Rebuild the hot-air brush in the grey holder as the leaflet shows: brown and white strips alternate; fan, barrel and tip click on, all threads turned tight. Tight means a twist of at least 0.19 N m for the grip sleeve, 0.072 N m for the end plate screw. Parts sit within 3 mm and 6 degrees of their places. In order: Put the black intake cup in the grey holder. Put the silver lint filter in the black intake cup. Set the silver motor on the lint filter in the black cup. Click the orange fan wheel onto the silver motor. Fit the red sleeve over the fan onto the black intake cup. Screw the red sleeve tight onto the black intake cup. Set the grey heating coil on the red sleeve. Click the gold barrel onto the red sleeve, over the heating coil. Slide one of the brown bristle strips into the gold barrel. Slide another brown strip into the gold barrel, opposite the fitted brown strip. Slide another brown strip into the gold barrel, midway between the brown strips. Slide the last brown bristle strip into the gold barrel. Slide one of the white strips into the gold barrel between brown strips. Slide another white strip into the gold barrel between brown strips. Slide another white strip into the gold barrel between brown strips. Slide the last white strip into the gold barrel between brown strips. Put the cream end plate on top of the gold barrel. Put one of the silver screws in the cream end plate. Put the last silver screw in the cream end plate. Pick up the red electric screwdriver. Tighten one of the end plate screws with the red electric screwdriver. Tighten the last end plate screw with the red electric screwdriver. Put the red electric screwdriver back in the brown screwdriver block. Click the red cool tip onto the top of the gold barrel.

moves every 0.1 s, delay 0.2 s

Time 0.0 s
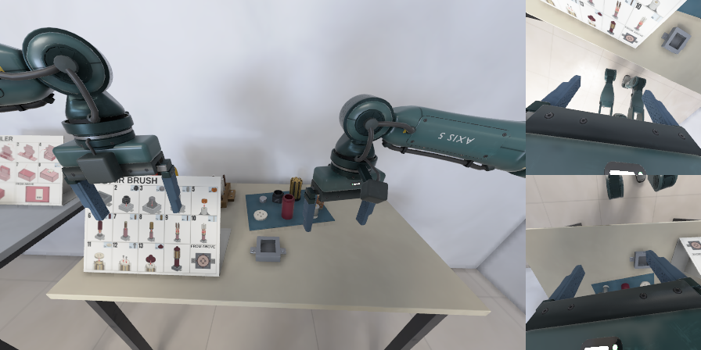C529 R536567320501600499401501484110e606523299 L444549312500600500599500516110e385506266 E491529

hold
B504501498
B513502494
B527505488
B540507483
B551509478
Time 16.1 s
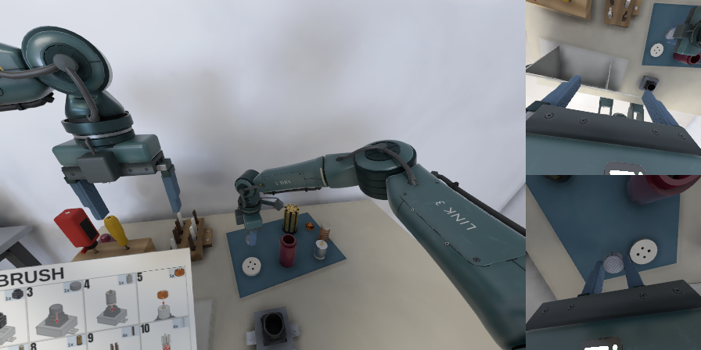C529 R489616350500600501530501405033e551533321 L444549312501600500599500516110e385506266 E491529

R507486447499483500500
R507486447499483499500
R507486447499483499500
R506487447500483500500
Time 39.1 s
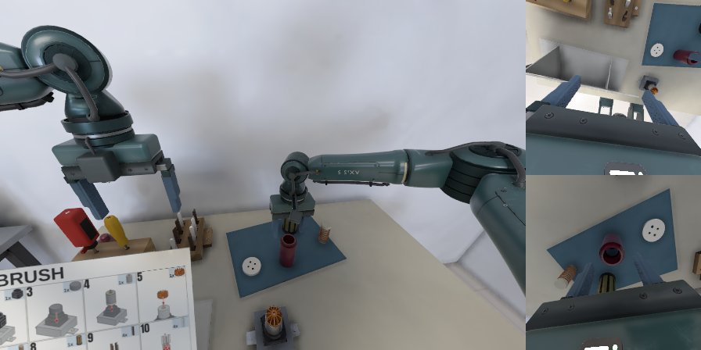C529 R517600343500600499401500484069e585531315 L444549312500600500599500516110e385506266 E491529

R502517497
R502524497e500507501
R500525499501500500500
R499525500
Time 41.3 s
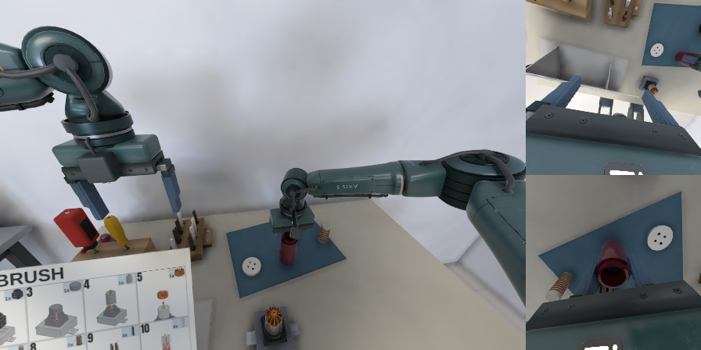C529 R517607340500600501402500479050e585535315 L444549312500600500599500516110e385506266 E491529

R488471459499481499500e497481498
R488470458499481499500
R487470458499481500500
R487472458500481500500
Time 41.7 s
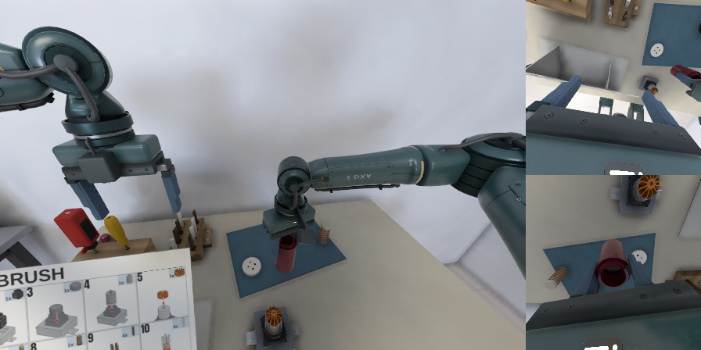C529 R512594324500600500411500455050e586527314 L444549312500600500599500516110e385506266 E491529

R487476457500479500500
R488484459500477500500
R491502471499480500500e487497504
R495518486499486500500e491506505
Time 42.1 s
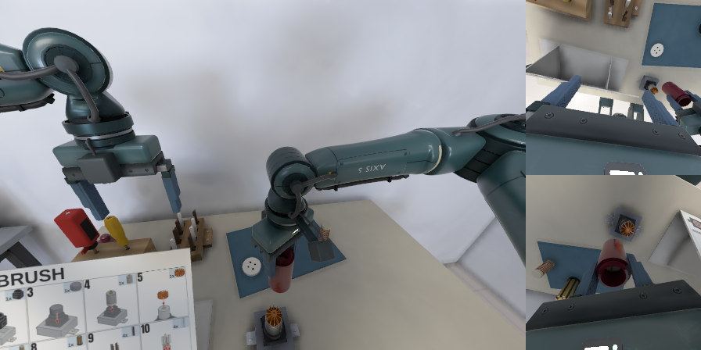C529 R507582307500600501428501431050e582521313 L444549312500600500599500516110e385506266 E491529

R498518496499492500500
hold
hold
hold
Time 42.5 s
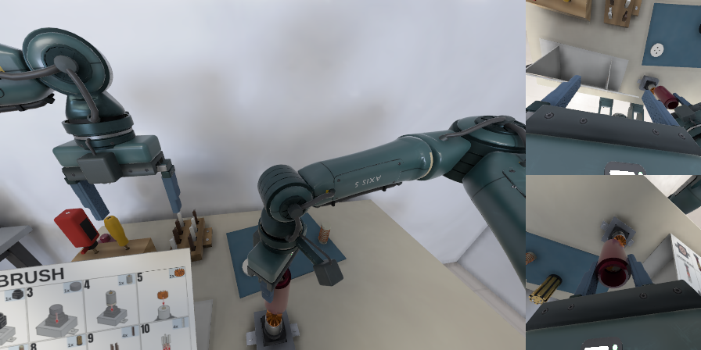C529 R505587301500600500442500419050e578521315 L444549312500600500599500516110e385506266 E491529

R499504491
R497510483
R497519486
R499525495
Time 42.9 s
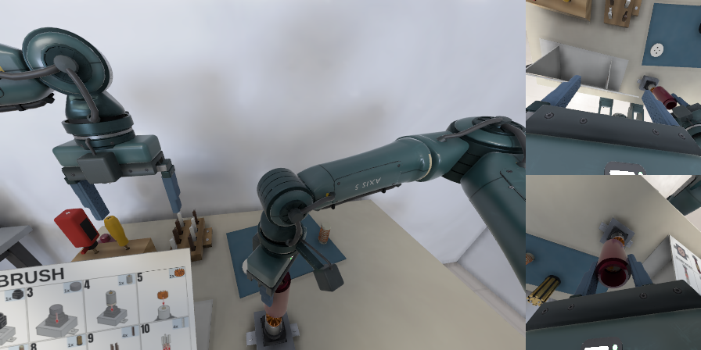C529 R505588298500600500442500419050e578522315 L444549312500600500599500516110e385506266 E491529

R500528500
R500525500
R500517500
R500509500
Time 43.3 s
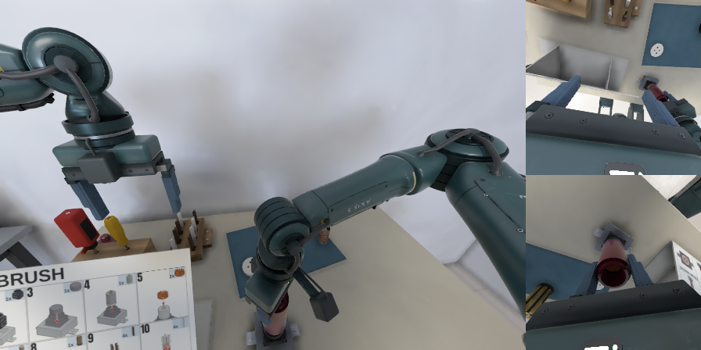C529 R504599296500600500442500419050e575527317 L444549312500600500599500516110e385506266 E491529

R500505500e498499500
R500504500500504500500
R500503501500523500500
R500503501500544500500
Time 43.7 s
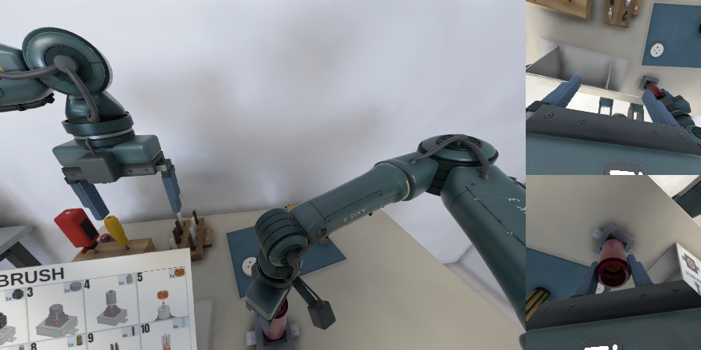C529 R504602296500600500441500419050e574529318 L444549312500600500599500516110e385506266 E491529

R500503500500556500500
R500503500500558500500e498499500
R500503500500557500500
R500503500499558501500
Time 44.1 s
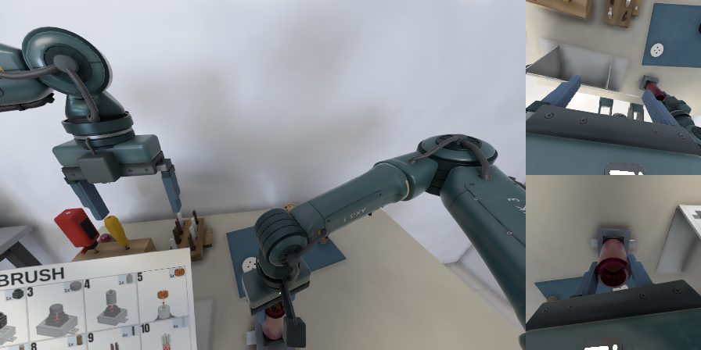C529 R504602296500600500405500468050e574529318 L444549312500600500599500516110e385506266 E491529

R500503500499558501500
R499503500500558501500
R499504500500558501500e498499500
R499503500499558501500
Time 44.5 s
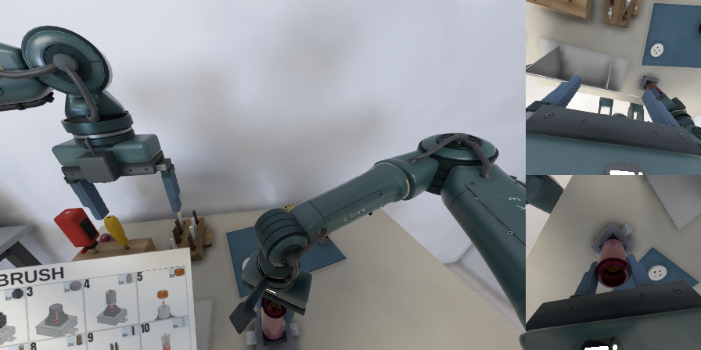C529 R504602296501600500413500548050e574529318 L444549312500600500599500516110e385506266 E491529

R499503500500558502500
R499503500500558502500
R499503501500558502500
R499503501500558502500e502501500
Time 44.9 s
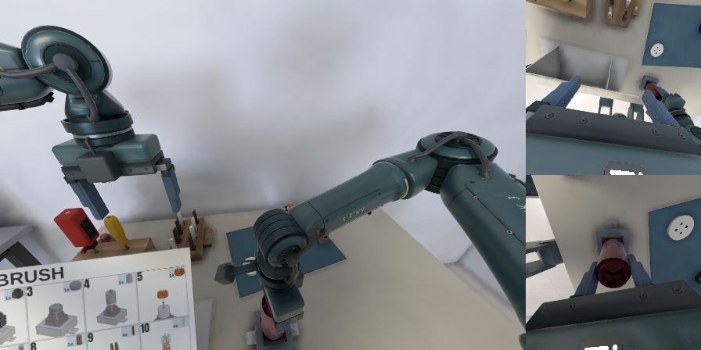C529 R504602296501600500476500597050e573528318 L444549312500600500599500516110e385506266 E491529

R499503501500558502500
R499503501501558501500
R499503501501558501500e500501500
R499503502500558501500
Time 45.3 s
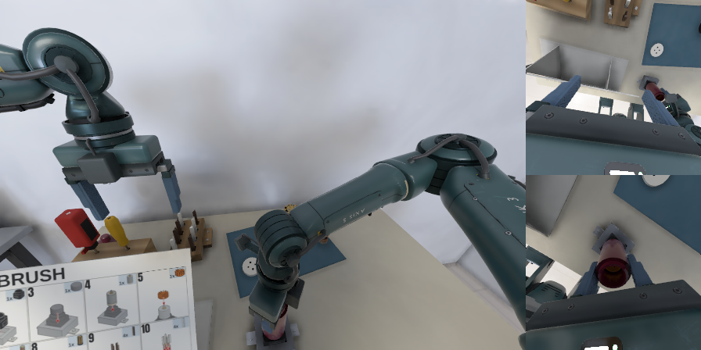C529 R505603296501600499556500583050e573529318 L444549312500600500599500516110e385506266 E491529

R499503502501558501500
R499503502501558501500e499500500
R499503502501558501500
R500503502501558501500
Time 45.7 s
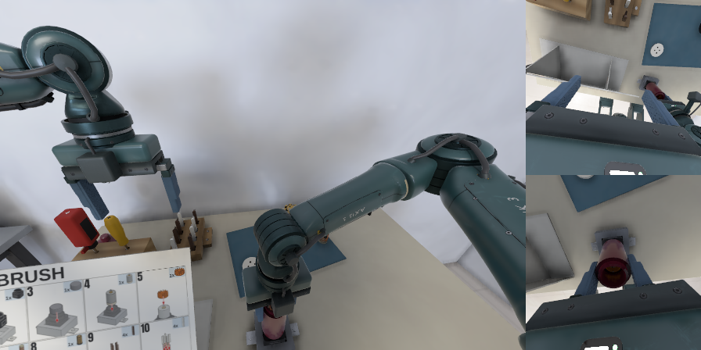C529 R504603296501600499597499525050e573529318 L444549312500600500599500516110e385506266 E491529

R500503502501558501500e501501500
R500503502501554501500
R500503502501535500500
R500503502501515500500
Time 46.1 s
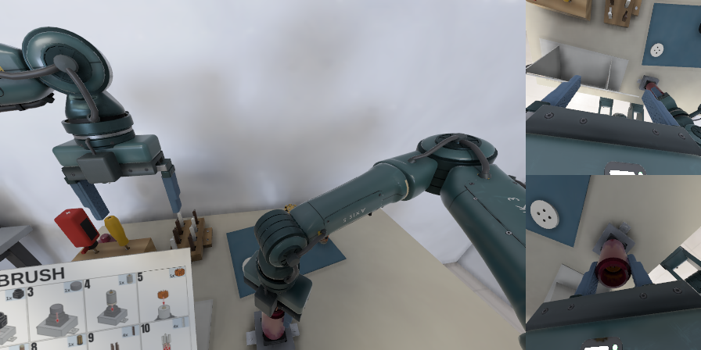C529 R504603296500600499578499438050e573529318 L444549312500600500599500516110e385506266 E491529

hold
hold
R500500500500500500500
hold
hold
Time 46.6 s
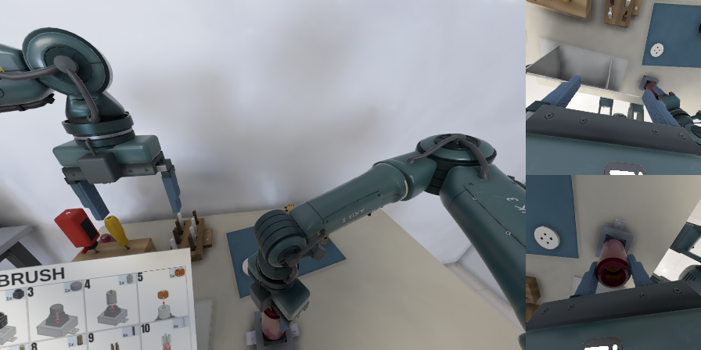C529 R504603296500600499563499423050e573529318 L444549312500600500599500516110e385506266 E491529

hold
R500502501501476501510
R500503502501451501507
R500503502501440500500e499500500
R500501500501439500500
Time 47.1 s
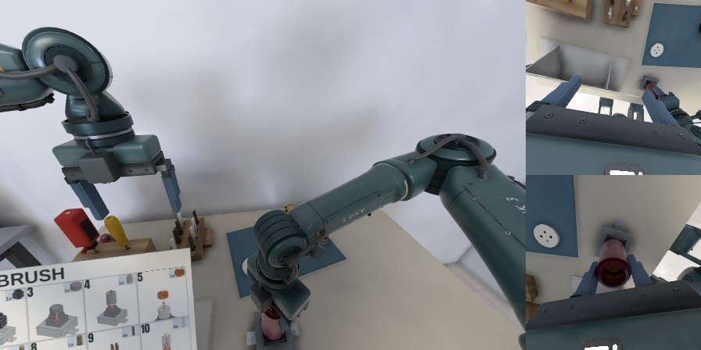C529 R504603296500600500572499430050e573529318 L444549312500600500599500516110e385506266 E491529

R500500499501439500500
R500500500500439500500
R500500500500439499500e498498500
R500500500501440500500
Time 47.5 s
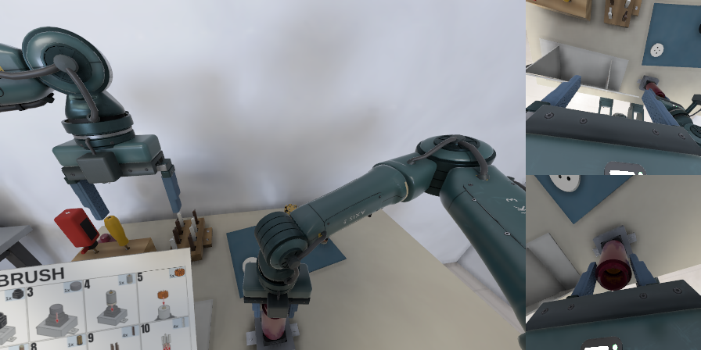C529 R504604296500600500599500511057e573530318 L444549312500600500599500516110e385506266 E491529

R500500500501440500500
R500500500500440500500
R500500500500439500500e500500500
R500500500500439500500
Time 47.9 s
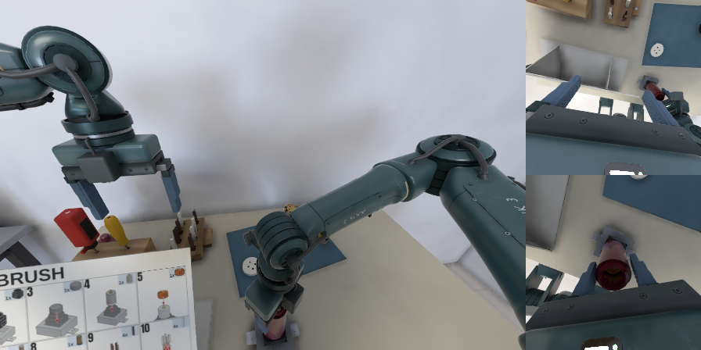C529 R504604296500600500555500583057e573529318 L444549312500600500599500516110e385506266 E491529

R500500500501439500500
R500501500501439500500e500499500
R500500500500440500500
R500500500500439499500
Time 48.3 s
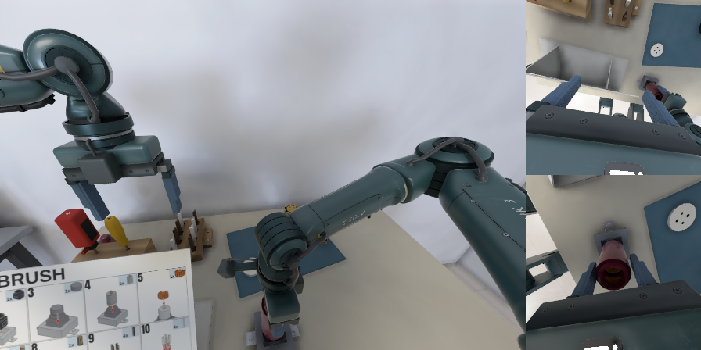C529 R504604296500600500471500596057e574530318 L444549312500600500599500516110e385506266 E491529

R500500501501439499500
R500500501501439500500e499498499
R500500500500440500500
R500500500500440500500
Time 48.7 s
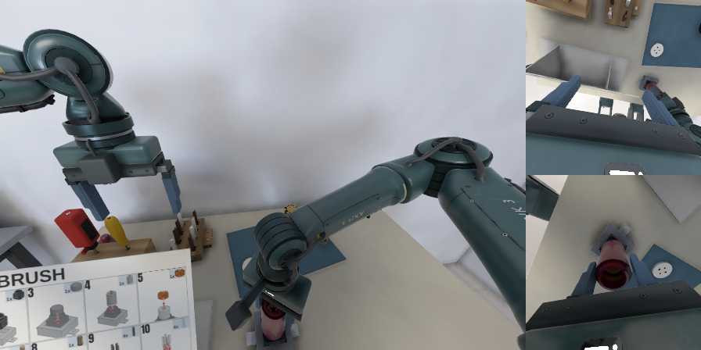C529 R504604296500600500408500539057e573530318 L444550312500600500599500516110e385506266 E491529

R500500500500439500500e500499500
R500500500501439500500
R500500500501440499500
R500500499500448499489
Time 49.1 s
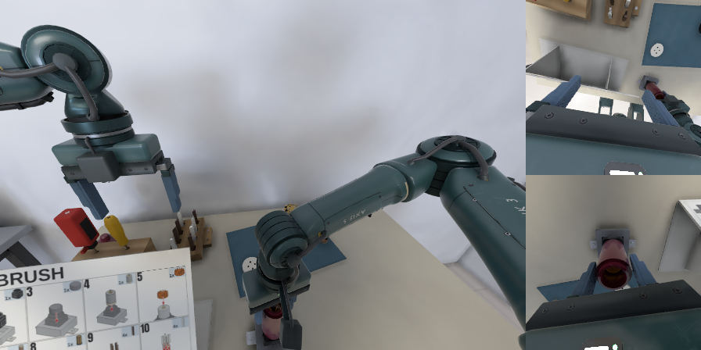C529 R504604296500600500411500454057e574530318 L444549312500600500599500516110e385506266 E491529

R500500500500488500500
R500500500500531500500e500498500
R500501500500554500500
R500501500500559500500
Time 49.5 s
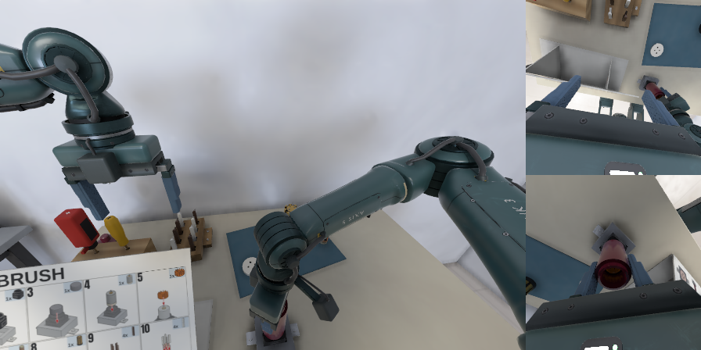C529 R504604296500600500453500412050e573530318 L444549312500600500599500516110e385506266 E491529

R500501501500560501500e502501500
R500501501500559501500
R499501500500559501500e501499500
R499501500500559501500
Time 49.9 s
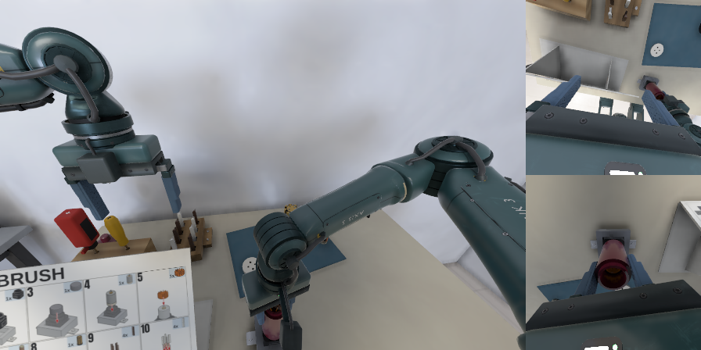C529 R504604296501600500404501473050e573530318 L444549312500600500599500516110e385506266 E491529

R499501500500559501500
R499501501500559502500e501500499
R499501501500559502500
R499501501500559501500
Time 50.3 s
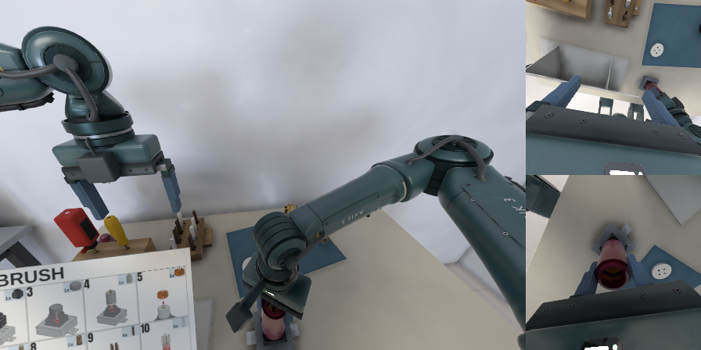C529 R504604296501600500411501546050e573530318 L444549312500600500599500516110e385506266 E491529

R499500501500559501500
R499500501501560501500e501499500
R499501501501560501500
R499500501501559501500
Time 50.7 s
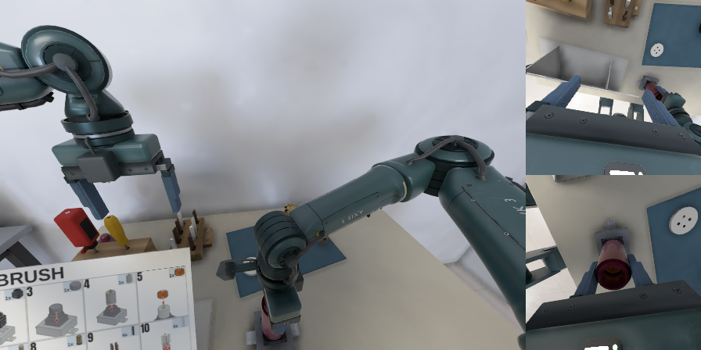C529 R504604296501600499487501599050e573530318 L444549312500600500599500516110e385506266 E491529

R499500501501559501500
R499500501500559500500e499498500
R499501501500560500500
R499501501500560500500
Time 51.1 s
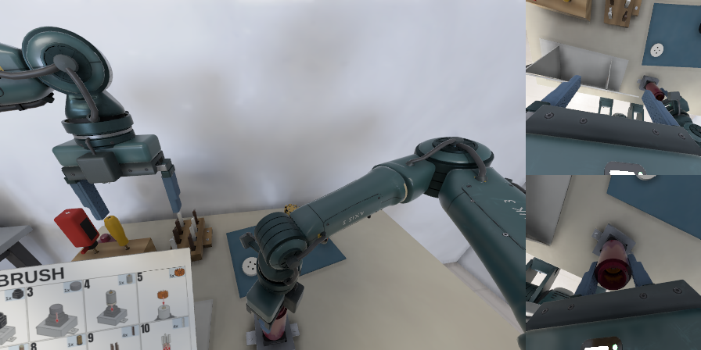C529 R504604296500600500566500575050e573530318 L444549312500600500599500516110e385506266 E491529

R500501501501559501500
R500501501501559501500e502500500
R500501501500559501500
R499501501500552500510
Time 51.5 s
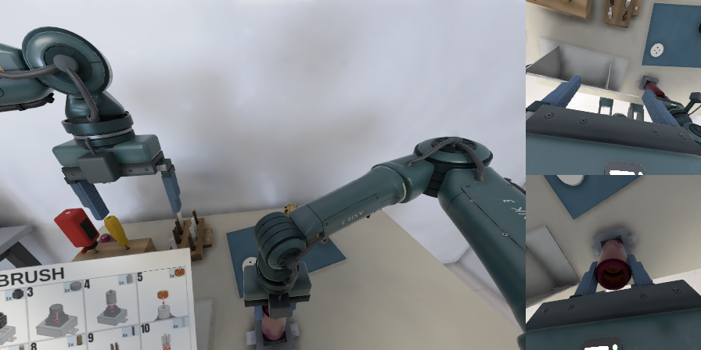C529 R504604296501600499600499509050e573530319 L444549312500600500599500516110e385506266 E491529

R499501501500512500507
R500500500500468500500e501498500
R500499500500446500500
R500500500501441500500
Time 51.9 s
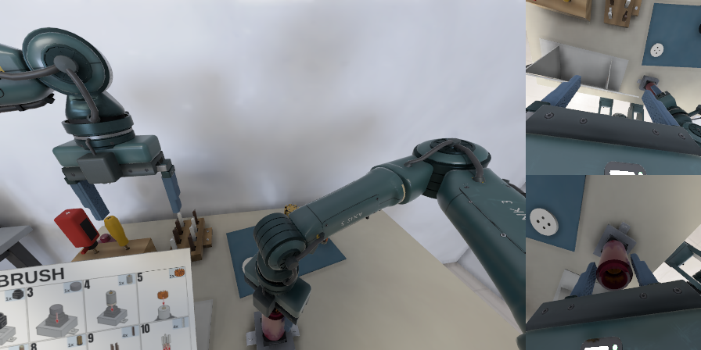C529 R504605296501600500582499443059e573531319 L444549312500600500599500516110e385506266 E491529

R500500500501441500500e501498500
R500500500500440500500
R500500500500440500500
R500500500500441500500e501500500
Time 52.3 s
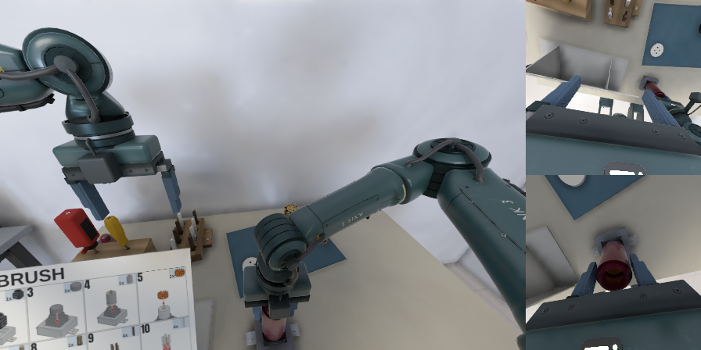C529 R504605296500600500598500521057e573530318 L444549312500600500599500516110e385506266 E491529

R500500500500441500500
R500500500501441500500
R500500500501441500500e501499500
R500500500500441500500
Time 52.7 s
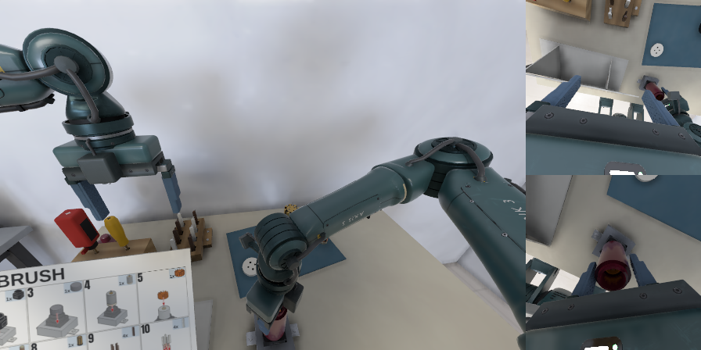C529 R504605296500600500548500588057e573531318 L444549312500600500599500516110e385506266 E491529

R500500500500441500500
R500500500500441500500e498498499
R500500500501441500500
R500500500501441500500
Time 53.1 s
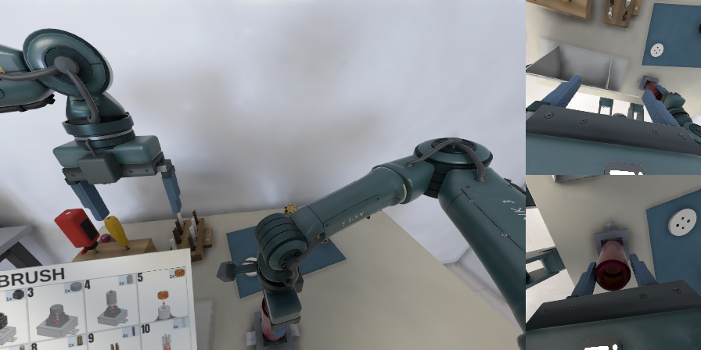C529 R504605296500600500465500594057e574531318 L444549312500600500599500516110e385506266 E491529

R500500500500441499500
R500500500500441499500e500498501
R500500500500441500500
R500500500501441500500
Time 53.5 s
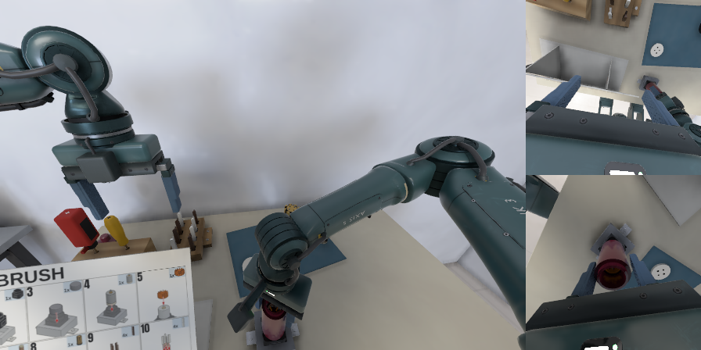C529 R504604296500600500411500545057e573530318 L444549312500600500599500516110e385506266 E491529

R500501500501441500500e500500500
R500500500500440500500
R500500500500441499500
R500500500501445500500e500499500
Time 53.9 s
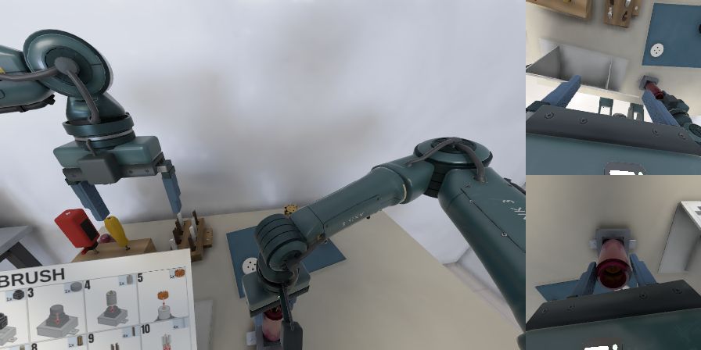C529 R504605296500600500412500453057e573530318 L444550312500600500599500516110e385506266 E491529

R500500500501464500500
hold
hold
hold
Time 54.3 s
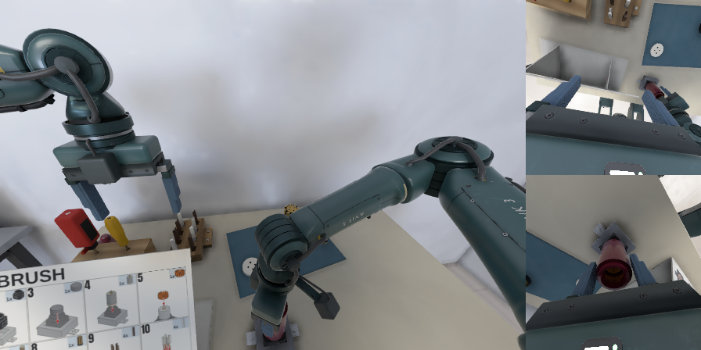C529 R504605296500600500466500406057e573530318 L444549312500600500599500516110e385506266 E491529

R500500500499524500489
R500500500499547500500
R500500500500558500500e500498500
R500500500500559500500
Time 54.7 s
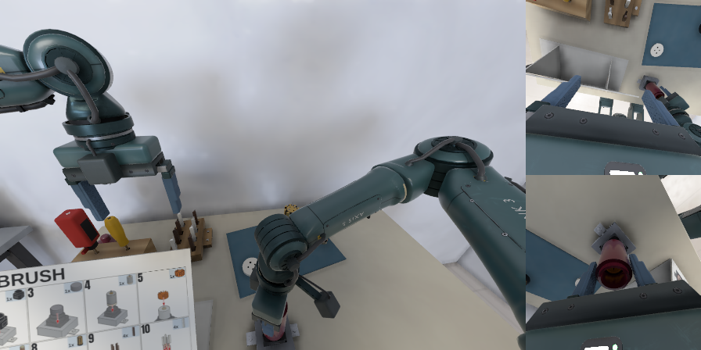C529 R504605296500600500457500410051e573530318 L444550312500600500599500516110e385506266 E491529

R500500500500560500500
R500500500499560501500
R499500500499559501500e502500500
R499500500500559501500
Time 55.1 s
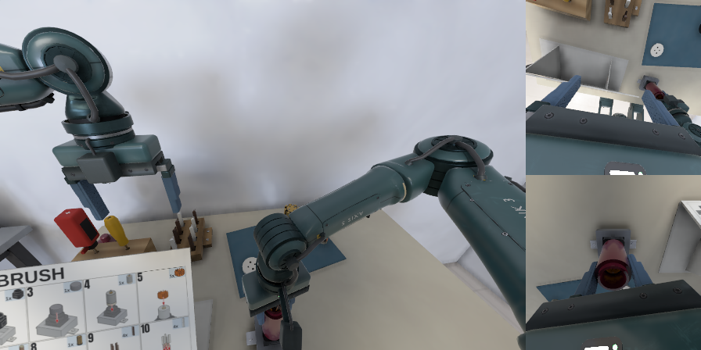C529 R504605296501600500404501473050e573530318 L444549312500600500599500516110e385506266 E491529

R499500500500559501500
R499500500500559502500e503500499
R499500501500560502500
R499500501501560501500
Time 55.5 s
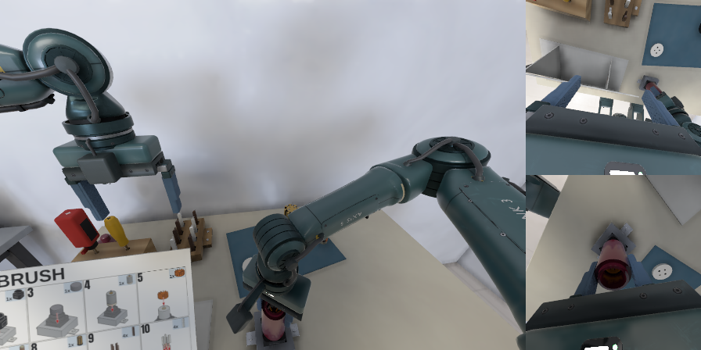C529 R504605296501600500411501546050e573531319 L444549312500600500599500516110e385506266 E491529

R499500501501560500500
R499500501501559500500e498498500
R499500501501559501500
R500500501501559501500
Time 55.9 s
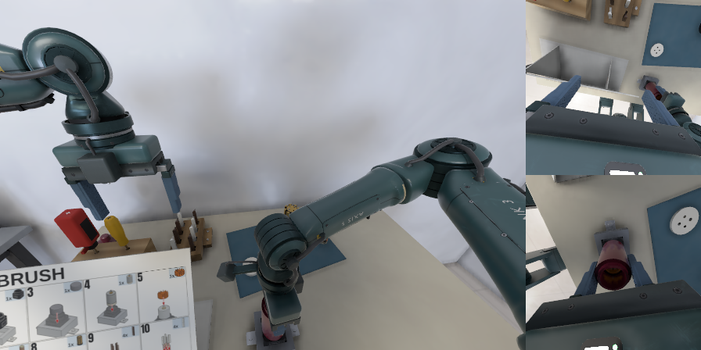C529 R504605296501600499487501599050e573531319 L444549312500600500599500516110e385506266 E491529

R500500501500559500500
R500500501500560500500e498499500
R500500501500560500500
R500500500500559500500
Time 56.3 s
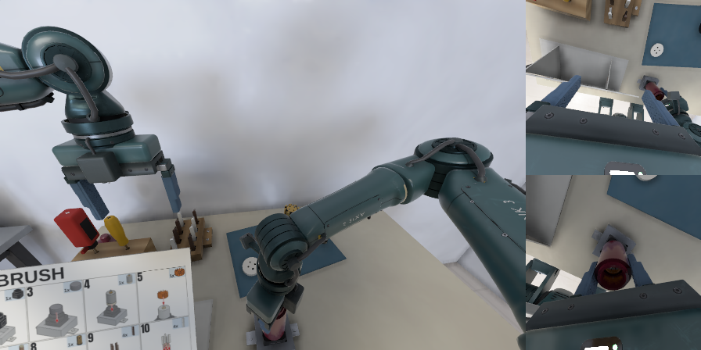C529 R504605296500600500558500582050e574531318 L444549312500600500599500516110e385506266 E491529

R500500500500559500500
R500500500500559500500e499498500
R500500500499559501500
R499500500499552501510
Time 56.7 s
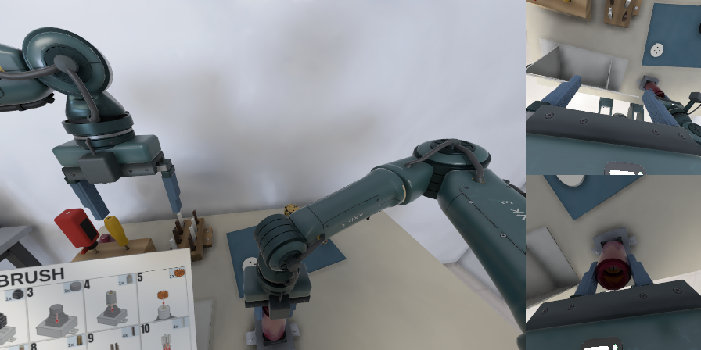C529 R504605296500600500600500509050e573531319 L444549312500600500599500516110e385506266 E491529

R499500500500512501507
R500501500501468500500
R500501500500445500500e500498500
R500500500500441500500
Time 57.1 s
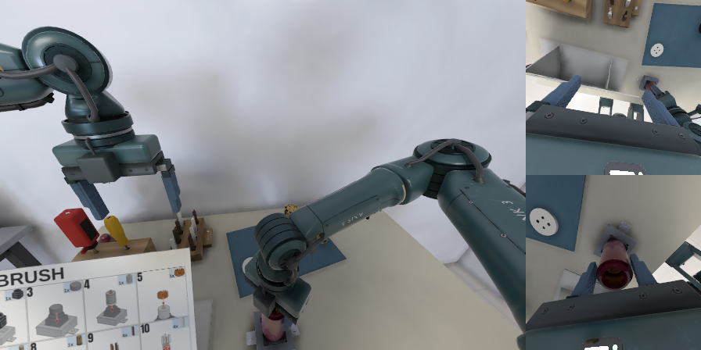C529 R504605296500600500579500439058e573531319 L444549312500600500599500516110e385506266 E491529

R500500500501441500500
R501500500501441500500
R500500500500441500500e498497499
R500500500500441499500
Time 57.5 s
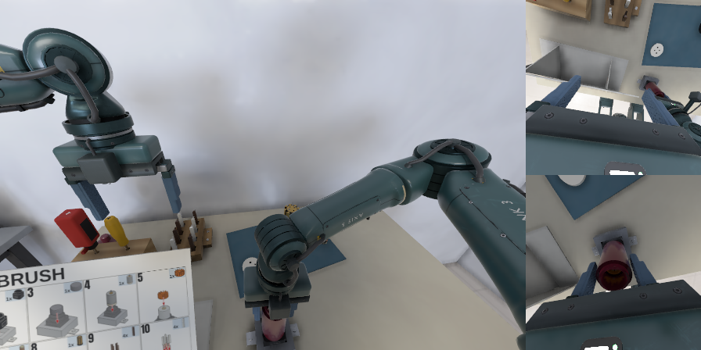C529 R504605296500600500599500510057e573531319 L444549312500600500599500516110e385506266 E491529

R500500500501441500500
R500500500500441500500
R500500500500441500500e500498500
R500500500501441500500
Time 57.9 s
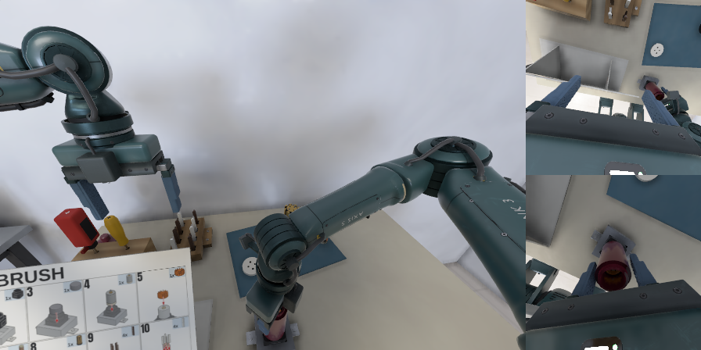C529 R504605296500600500548500588057e573530318 L444549312501600500599500516110e385506266 E491529

R500500500501441500500
R500500500500441500500
R500499500500441500500e498498499
R500500500501440500500
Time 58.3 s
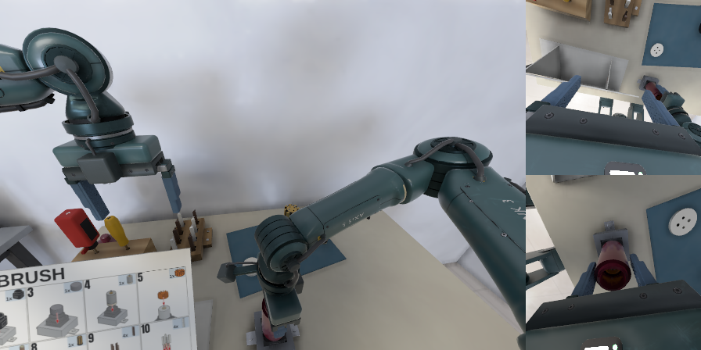C529 R504605296500600500466500594057e573530319 L444549312500600500599500516110e385506266 E491529

R500500500501440500500
R500500500500441499500
R500500500500441499500e498498500
R500500500500441500500
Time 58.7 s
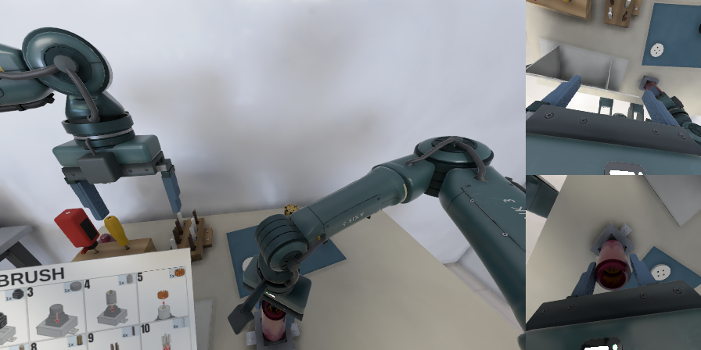C529 R504605296500600500406500535057e573530318 L444549312500600500599500516110e385506266 E491529

R500500500500441500500
R500500500501441500500e499498500
R500500500501441500500
R500500500500449500489
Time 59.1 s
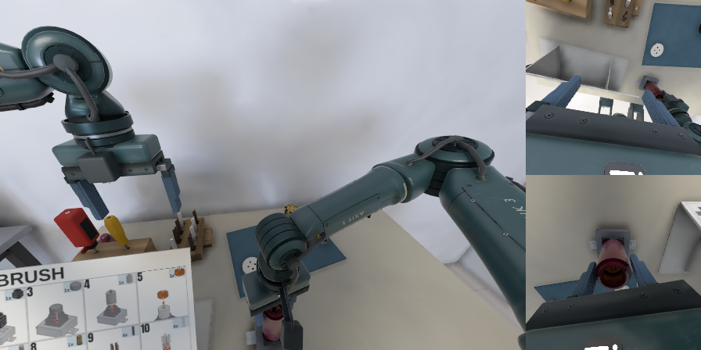C529 R504605296500600500412500452057e573530318 L444549312500600500599500516110e385506266 E491529

R500501500500488500500
R500500500500532500500
R500500500500554500500e499498500
R500500500499559500500
